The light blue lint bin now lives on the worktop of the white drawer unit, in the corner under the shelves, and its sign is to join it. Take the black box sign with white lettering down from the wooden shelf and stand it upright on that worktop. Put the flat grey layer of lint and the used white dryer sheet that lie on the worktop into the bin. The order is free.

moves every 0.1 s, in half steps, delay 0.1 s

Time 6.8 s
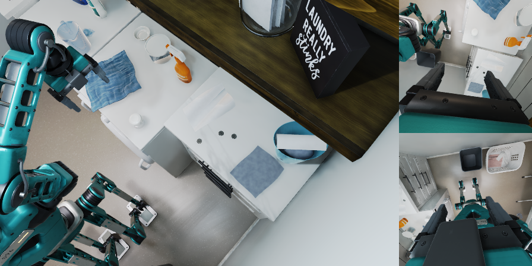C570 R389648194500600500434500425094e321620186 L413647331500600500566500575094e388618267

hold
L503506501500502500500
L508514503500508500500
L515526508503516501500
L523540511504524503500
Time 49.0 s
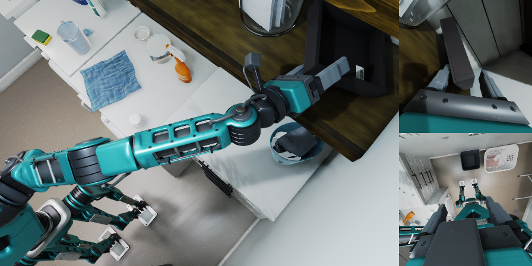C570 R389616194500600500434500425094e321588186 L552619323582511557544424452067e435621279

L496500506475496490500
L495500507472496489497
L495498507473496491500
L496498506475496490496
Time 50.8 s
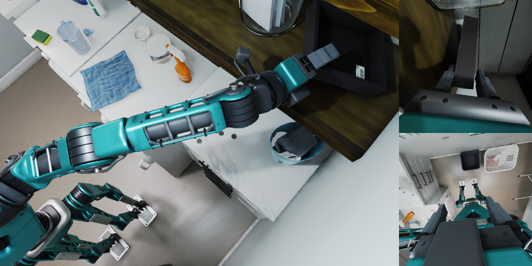C570 R389616194500600500434500425094e321588186 L551620326581524553532406493045e434619286

L498500501500500500460
hold
hold
L500498500
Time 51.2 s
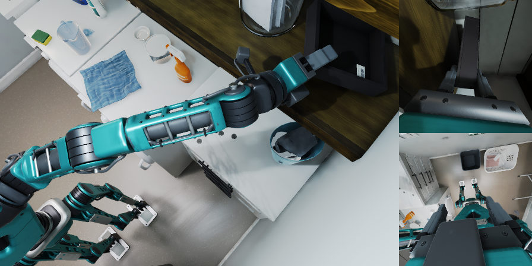C570 R389616194500600500434500425094e321588186 L551620326581524553532405493041e434619286

hold
hold
hold
L498498496
L496494493
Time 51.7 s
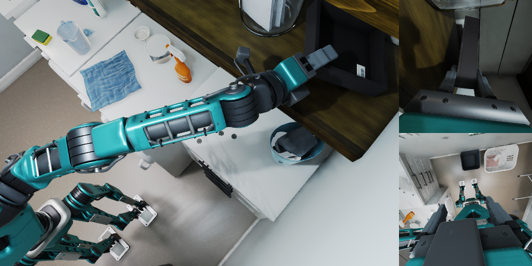C570 R389616194500600500434500425094e321588186 L551620326581524553532406493041e434619287

L493488486
L486482478
L476480465
L465482453
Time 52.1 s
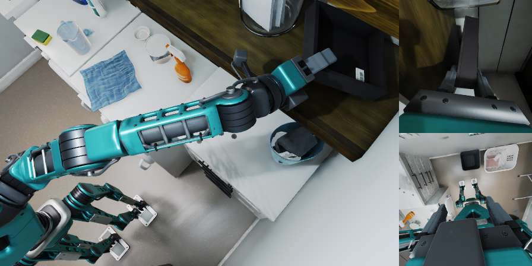C570 R389616194500600500434500425094e321588186 L547617321581525553533406494041e430614282

L454484440
L444488434e447454422
L439488433502498499500e443462419
L437488433e440468427
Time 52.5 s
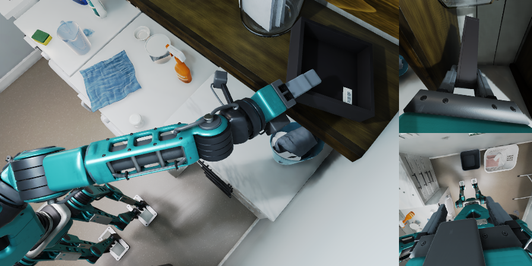C570 R389616194500600500434500425094e321588186 L537615309581524553532406494041e422605271

L433490435503500501500e437472433
L430490437504500503500e431476439
L425490437507500505500e427480445
L422494439509500509500e424482451
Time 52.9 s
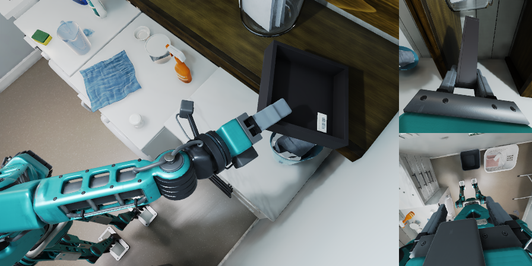C570 R389616194500600500434500425094e321588186 L522613295580524554534406492041e407598256

L419500443512502514500e422484461
L419504447516504519500
L425506455519506520500
L436506463516506519500
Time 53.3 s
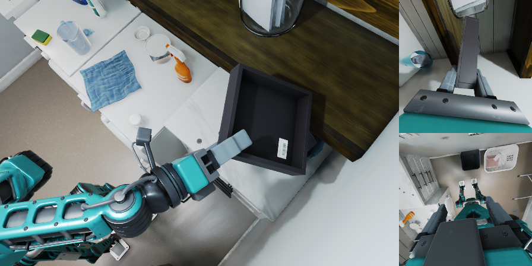C570 R389616194500600500434500425094e321588186 L504613283579528555544412482041e389595247

L453506474513504516500
L471504483509504509500
L488502490506502504500
hold
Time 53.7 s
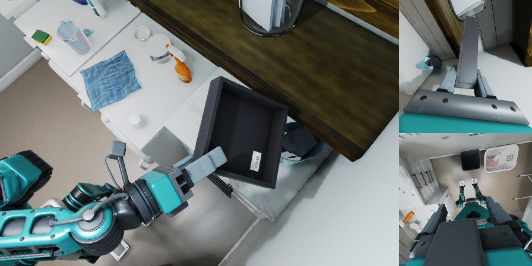C570 R389616194500600500434500425094e321588186 L495614278577531555552419473041e379593246

hold
L500500500
L498500501
L498506501502502504500
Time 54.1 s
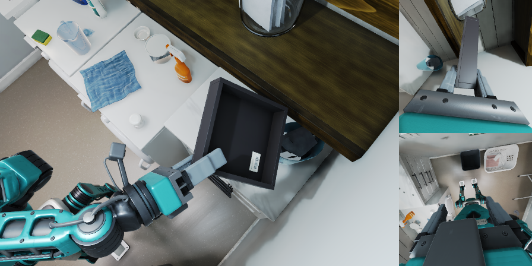C570 R389616194500600500434500425094e321588186 L495615278577531555552419473041e379593246

L496516502505504509500
L494534505508506516500
L490548507511508521500
L487558509514510527500
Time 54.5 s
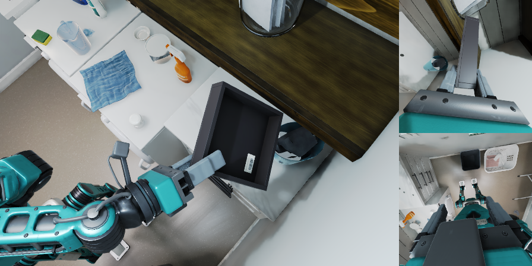C570 R389616194500600500434500425094e321588186 L494620279576537554559426468041e379592248

L486566512516512532500
L484572513517512534500
L484572513517514534500
L484572513515512535500
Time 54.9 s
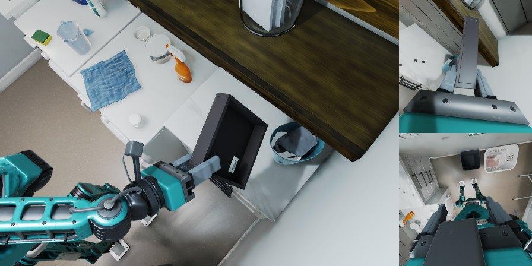C570 R389616194500600500434500425094e321588186 L490636281570548553571447454041e380590253

L485572514515512535500
L491576518514512531500
L498580526512512528500e542508508
L503586532510510524500e550514501
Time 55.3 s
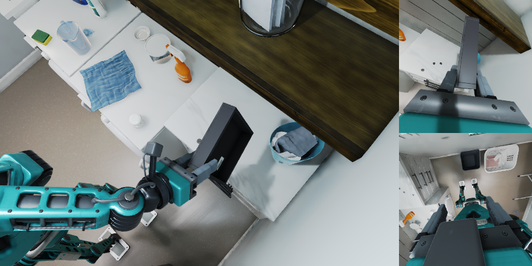C570 R389616194500600500434500425094e321588186 L488653285561560552577472442041e386589258

L508590538508508521500e559520501
L513592543507508519500e564526503
L515594546506508517500e568532501
L516594548506508517500e571538502
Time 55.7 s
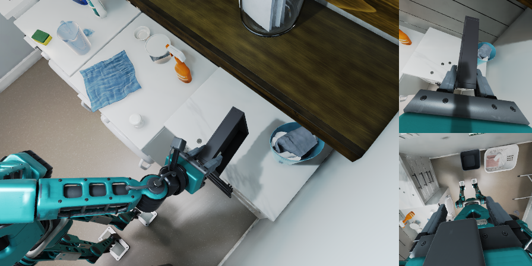C570 R389616194500600500434500425094e321588186 L490673294554566552576488436041e399593259

L518588549505508515500e572542504
L524580555504506512500e571548511
L529572561503504510500e568550519
L536562571e566552527
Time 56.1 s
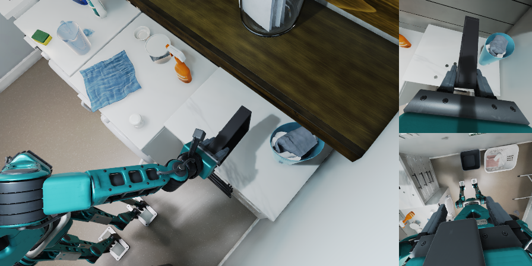C570 R389616194500600500434500425094e321588186 L495693306549571551573498432041e415602261

L544552577e561552536
L545548580502500499500e558554547
L547546579e551554555
L547542575e543554563
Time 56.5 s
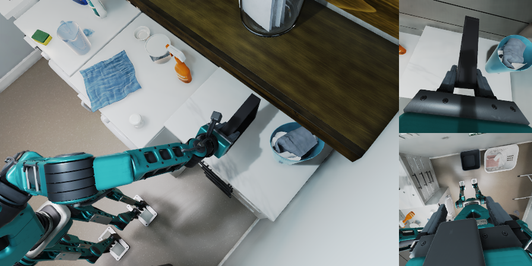C570 R389616194500600500434500425094e321588186 L505706323548571551573500431041e429614270

L549538569e537554569
L549536560e529552570
L547532552e524552569
L542526543e517550559
